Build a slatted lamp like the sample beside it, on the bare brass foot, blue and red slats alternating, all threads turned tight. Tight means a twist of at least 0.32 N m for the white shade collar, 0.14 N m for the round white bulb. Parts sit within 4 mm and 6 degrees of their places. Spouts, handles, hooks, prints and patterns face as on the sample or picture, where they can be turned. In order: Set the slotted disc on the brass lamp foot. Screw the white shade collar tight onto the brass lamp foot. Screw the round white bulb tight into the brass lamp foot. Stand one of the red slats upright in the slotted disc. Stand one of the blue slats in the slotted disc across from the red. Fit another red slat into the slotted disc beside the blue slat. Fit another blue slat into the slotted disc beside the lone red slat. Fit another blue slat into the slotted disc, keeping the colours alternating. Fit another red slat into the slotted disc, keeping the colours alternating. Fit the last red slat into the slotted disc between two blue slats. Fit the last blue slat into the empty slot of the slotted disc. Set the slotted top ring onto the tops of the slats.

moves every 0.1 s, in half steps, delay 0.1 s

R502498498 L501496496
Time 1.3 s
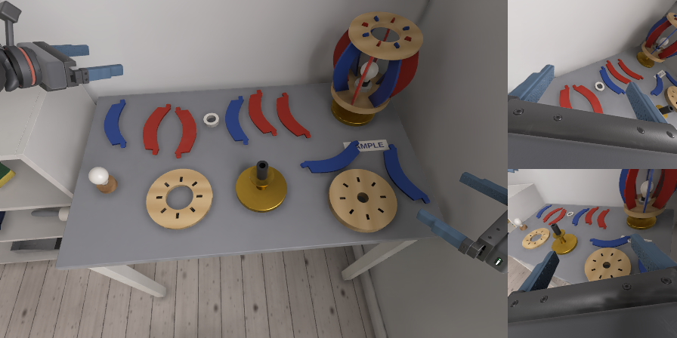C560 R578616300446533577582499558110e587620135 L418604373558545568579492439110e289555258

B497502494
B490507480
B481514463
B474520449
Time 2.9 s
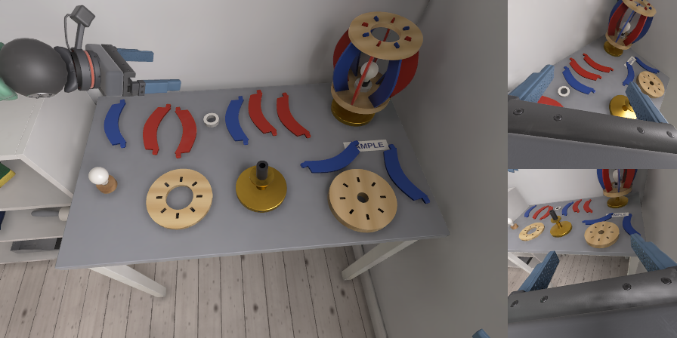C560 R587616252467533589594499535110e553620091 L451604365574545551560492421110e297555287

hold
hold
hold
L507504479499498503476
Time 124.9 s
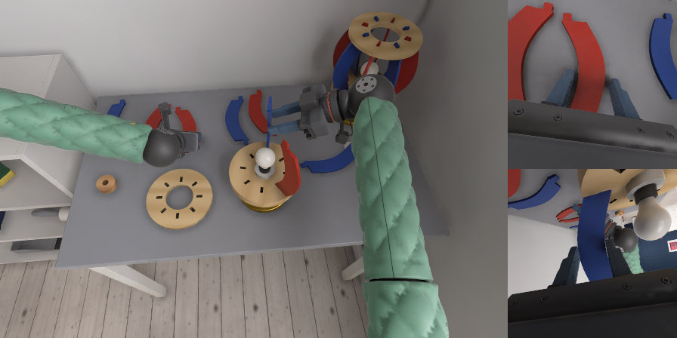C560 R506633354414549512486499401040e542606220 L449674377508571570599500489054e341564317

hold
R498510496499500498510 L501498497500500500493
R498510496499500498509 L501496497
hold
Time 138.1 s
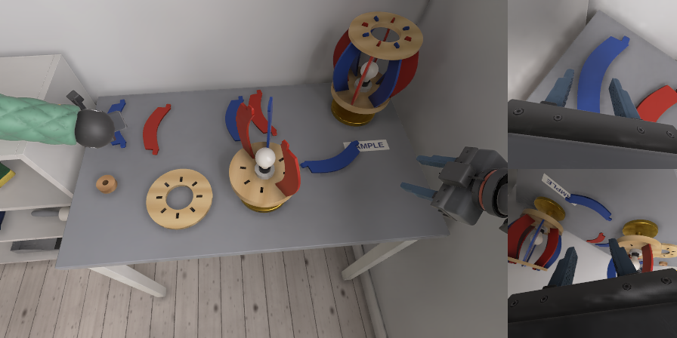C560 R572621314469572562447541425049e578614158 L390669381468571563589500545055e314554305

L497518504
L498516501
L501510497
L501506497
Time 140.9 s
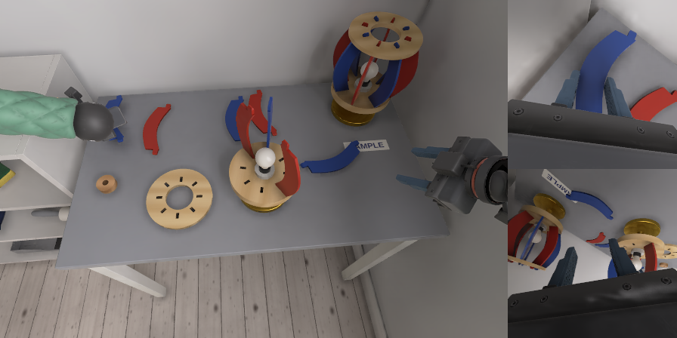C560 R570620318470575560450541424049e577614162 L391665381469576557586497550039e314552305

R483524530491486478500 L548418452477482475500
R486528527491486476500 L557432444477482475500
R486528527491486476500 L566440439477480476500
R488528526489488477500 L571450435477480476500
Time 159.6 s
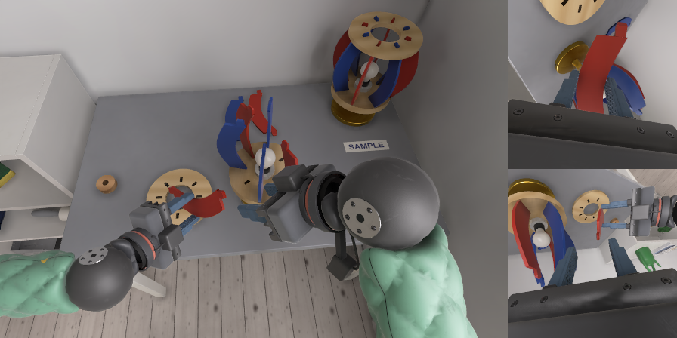C560 R497607293443575533432480430049e560623167 L466641304544550575482424562041e317610248

R480524496492480502500 L541498451499474476500e566566415
R481520498495484503500 L535504472502480481500
R484516499496490502500 L527506487502486486500
L513502496
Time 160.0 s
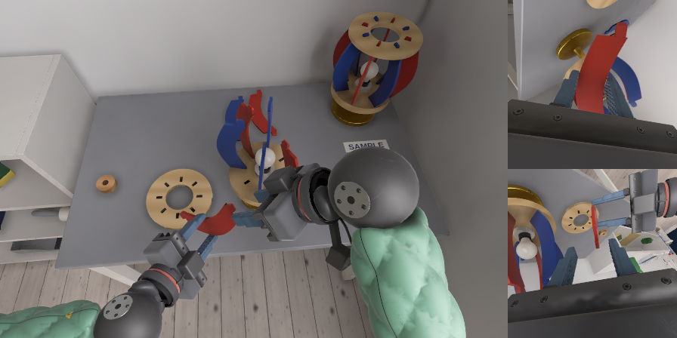C560 R493612292439576521442475422049e561622171 L474641294537543582458429556041e330623229

R497500499 L505500496499498498500
hold
hold
R496500497500500500493
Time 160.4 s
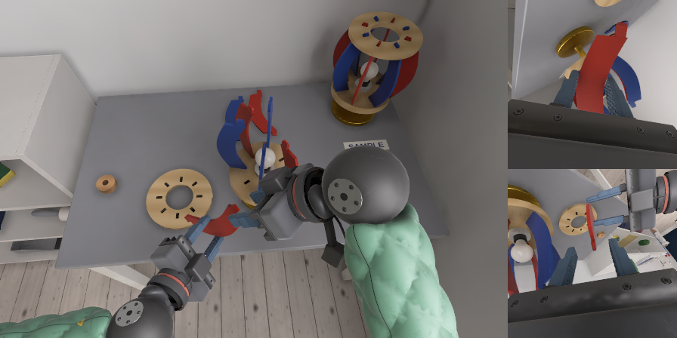C560 R492613292438576519444474421049e560622171 L476642294536542583454431555041e333625226

R492506497
R487514500499498498500
R483520502499498498493
R479524503
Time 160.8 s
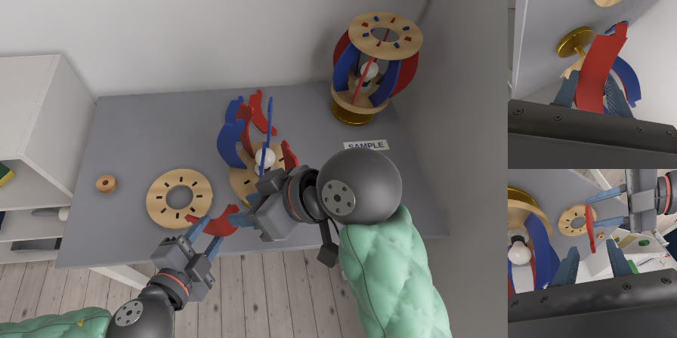C560 R490615292439577519444474421042e559623172 L476642294536542583454431555041e333625226

R479524501500500500493
R483518502
R489512501501500502495
hold
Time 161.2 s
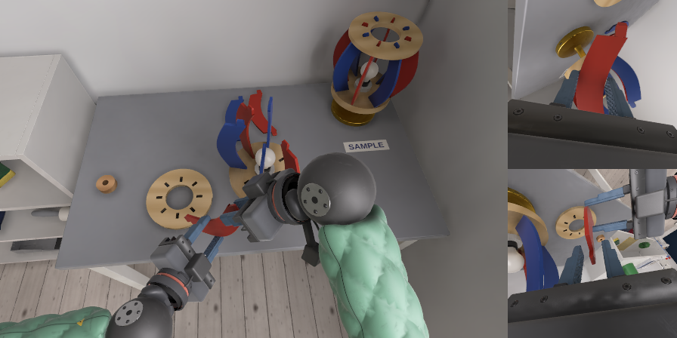C560 R486620293439577518444474421029e557624172 L476642294536542583454431555041e333625226

R499500498500500500500
hold
hold
R501496497500500500493
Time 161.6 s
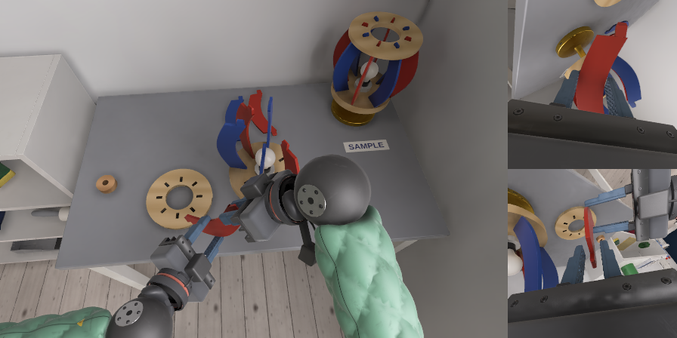C560 R485622294438577518444474421024e556624172 L476642294536542583454431555041e333625226

hold
R501496497500500500493
hold
R500498496500500500497
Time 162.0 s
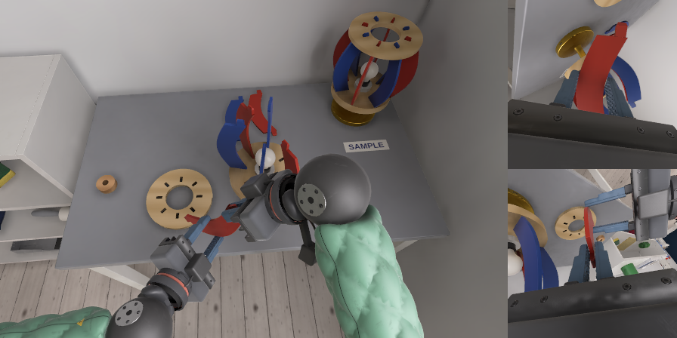C560 R486621294438577518444474421010e556624172 L476642294536542583454431555041e333625226

hold
R499498498500500500497
hold
hold
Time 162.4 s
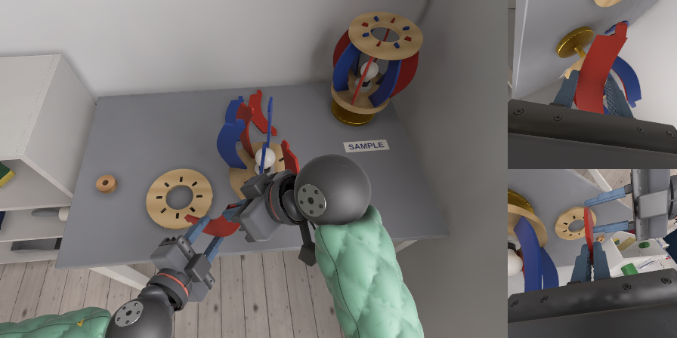C560 R485621294438577518444474421005e556624172 L476642294536542583454431555041e332625226

R500498496502500499504 L501496497
hold
hold
R499498498500500500500
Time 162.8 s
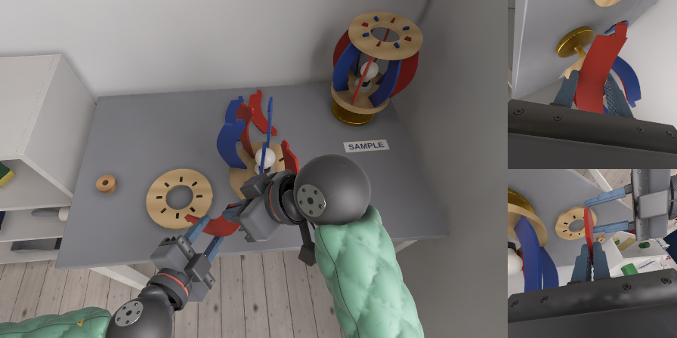C560 R485621294439577518444474421005e556624172 L476642294536542583454430555041e332625226

hold
hold
hold
L501496497500500500514
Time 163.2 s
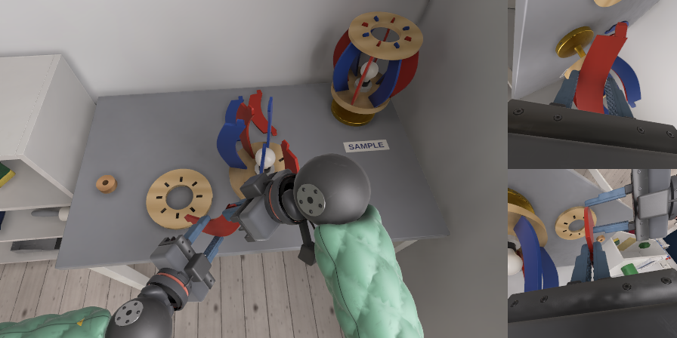C560 R485621294439577518444474421005e556624172 L476642294536542583454431555041e333625226

hold
hold
R501496497
L498496492
L494490483
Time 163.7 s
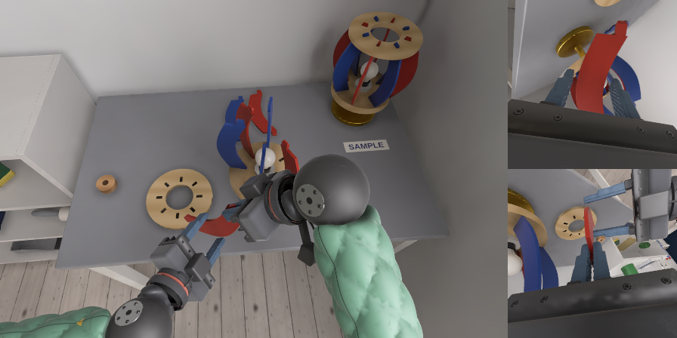C560 R485622294439577518444474421005e556624172 L476642294536542583454431555055e333625227

L491486476
L489484472
L491488478
L497494488
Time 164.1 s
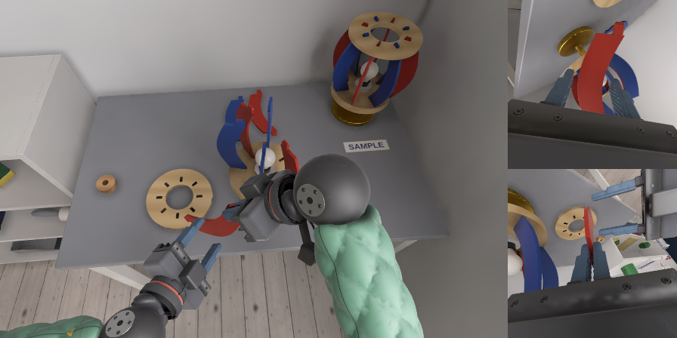C560 R485621294439577518444474421005e556624172 L474639290536543583454431555055e331625224

hold
hold
hold
R512488492 L488488488
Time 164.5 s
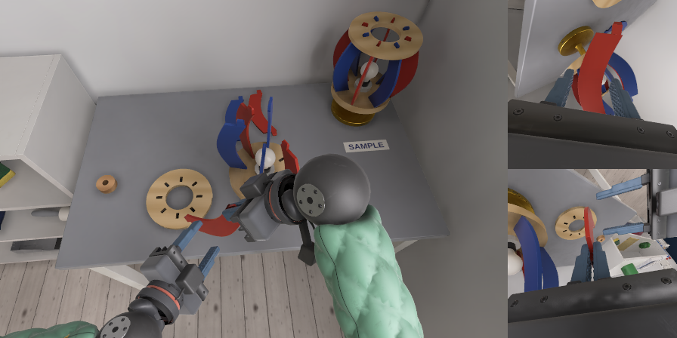C560 R485621294439577518444474421005e556624172 L474639289536543583454431555055e330625223

R527478487502496499500 L471478481500504504500
R549470483504488494500 L451470495502510513500e446460539
R565466478504482489500e549470505 L434470520501516521500e426438573
R574466478504478489500 L433480550501520526500e423422599
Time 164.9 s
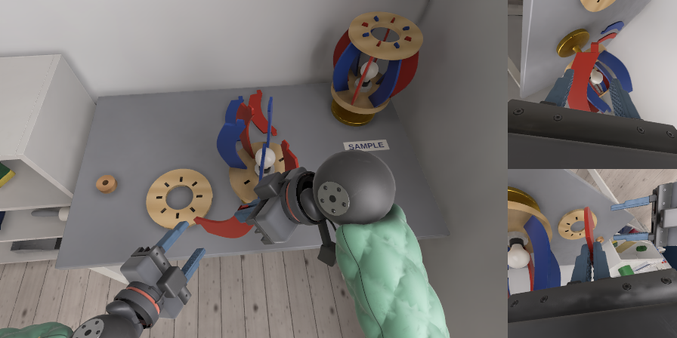C560 R493617291440578516448477418005e561622172 L466635288537544581461428557055e323620226

R577470476506476488500 L437488572500522529500e429412616
R576474474505476487500 L445494584500522531500e443406621
R580474473505476487500 L448496590500522531500e451400619
R583474474505476487500 L452500590501524530500
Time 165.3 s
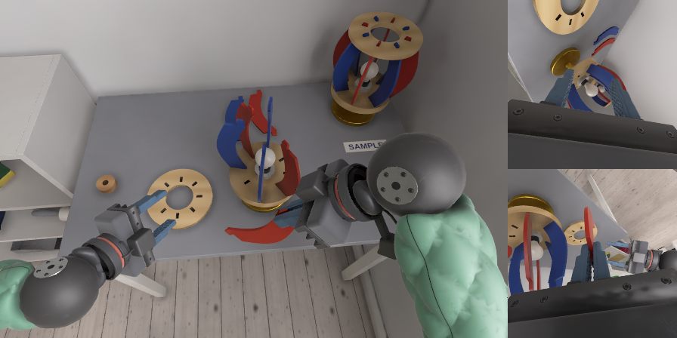C560 R509611287445583509461484409005e573614171 L453633304540553575487422562055e308602248

R581474474505476487500 L459502591501524530500
R582472481506474486500e577430499 L467502598500524533500
R580474490506474486500e580422504 L476506598500522531500
R578476509505476487500e558436519 L490508598500522531500
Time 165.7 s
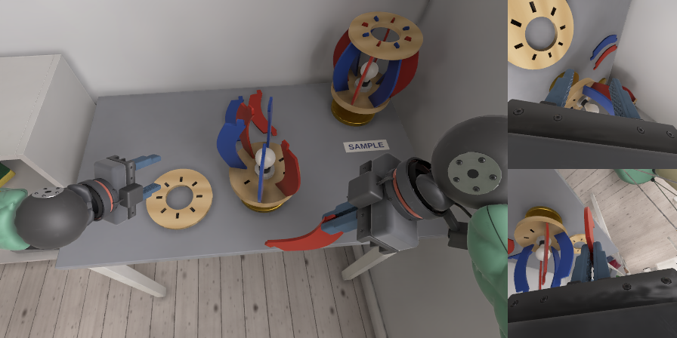C560 R526606283453588503478492403005e587603169 L445634325539562568516422561055e301580270

R568478527506476488500e546436536 L499510600500524531500
R551478546506476488500e542428555 L512510599501524530500
R538480561506476486500 L524512597501524530500
R519486571506476486500 L537514591500522531500
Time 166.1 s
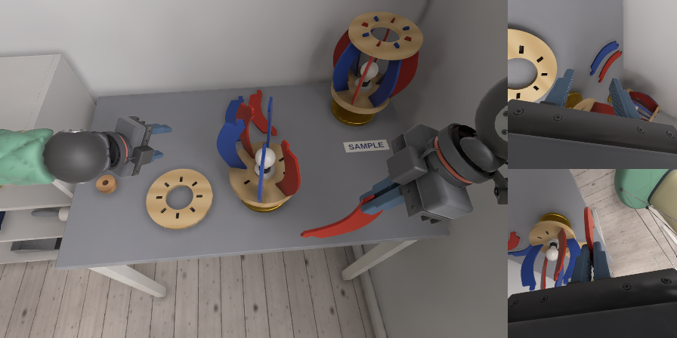C560 R539602291461592499495496400005e599588174 L446638346535570562543429555055e305571284

R505490575506476486500 L547514588500522531500
R495492578506476486500 L557514581500524531500
R488492577506476486500 L563514576501524530500
R485494576506476486500 L568514572501524530500
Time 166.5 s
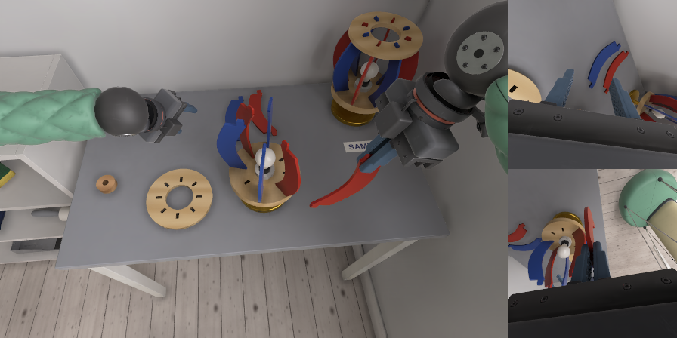C560 R540601308471596496513500401005e597581192 L456642366529577556567442546055e319575296

R481496576506476486500 L571516568501524530500
R478498575506476486500 L573516565501522530500
R473498573507476488500 L573520565500522531500
R469500570507476488500 L575522564500524531500
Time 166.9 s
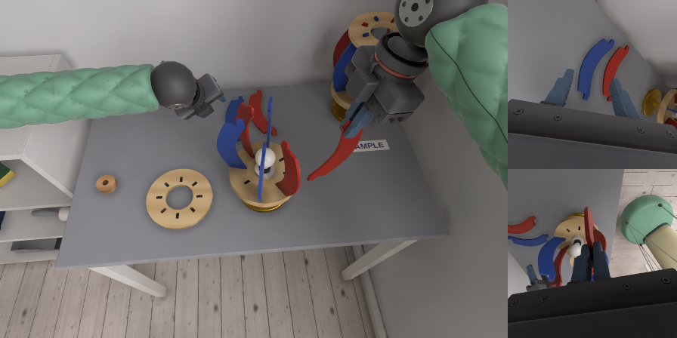C560 R536601325482598495531501405005e591574209 L472646381520583553585459532055e340579307

R466504567506476486500 L572524563501524530500
R457508563506476486500 L572530561501524530500
R451512550507478488500 L566538559501522530500
R442518532507478488500 L564550554501522530500
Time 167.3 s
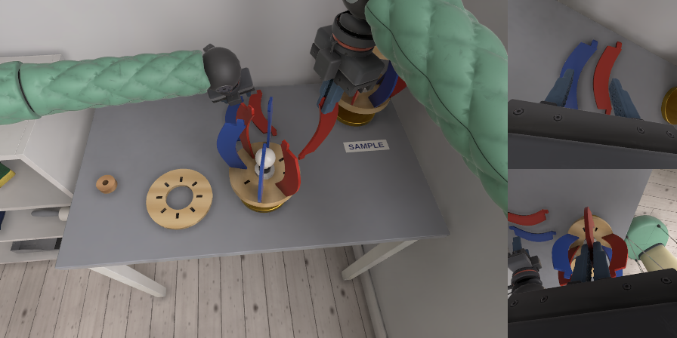C560 R528603339492600497547501412005e583568224 L487654396510586550597480516055e364580316

R441524511506480488500 L552556544502520528500
R449522496505484491500 L535552527501516521500
R463514489 L518542514500512513500
R481506489502496499500 L504522505501506506500
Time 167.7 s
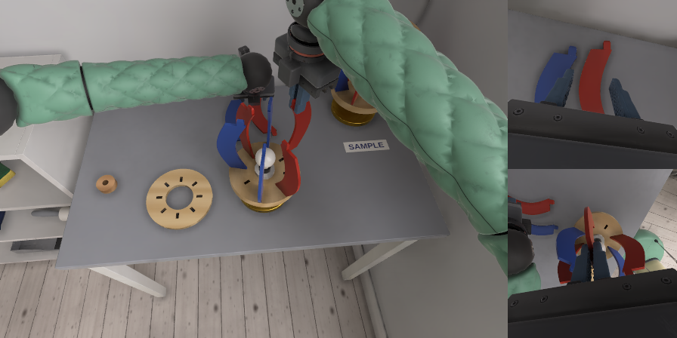C560 R517609342500600500559500419005e576568230 L497665404500587549600498503055e387581319

hold
hold
hold
hold
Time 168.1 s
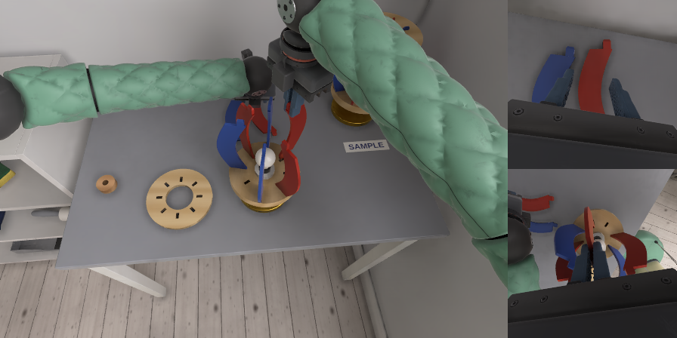C560 R515609341500600500559500420005e576569230 L497667405500587549600500501055e390582319

R500496496
L501500497
R497500495 L500506500
R497502495499500498500 L500514504
R498502496 L501520506
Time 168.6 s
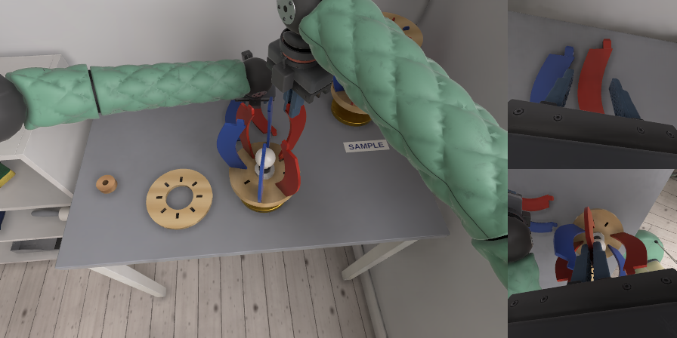C560 R515610341500600500559500420005e576569230 L497669405500587549600500501055e391582319

R501502497 L502522504503500501500
R501506497 L503518501
R500506496 L500512500
R500504496 L499506498
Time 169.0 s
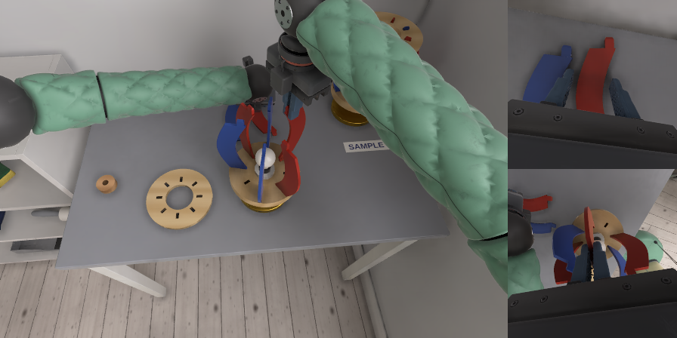C560 R515611341501600500559499420005e575569230 L498674407499586550600500501055e394584318

L498502496
hold
hold
R499502498
R501508497
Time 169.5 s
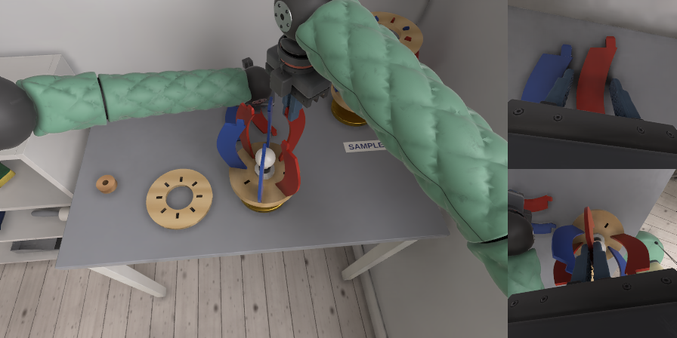C560 R515612341501600500559500420005e575570230 L498675407499586550600500501055e394585318

R500514496
R500520496
R500518496
R501514497
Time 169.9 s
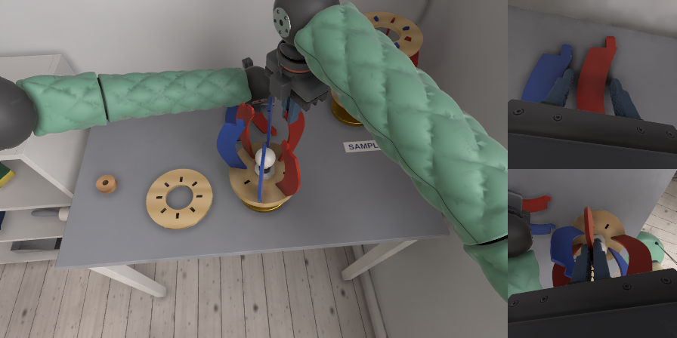C560 R515615341501600500559500420005e575571230 L498675407499586550600500501055e394585318

hold
hold
hold
R500512496500500500510 L502496499500500500493
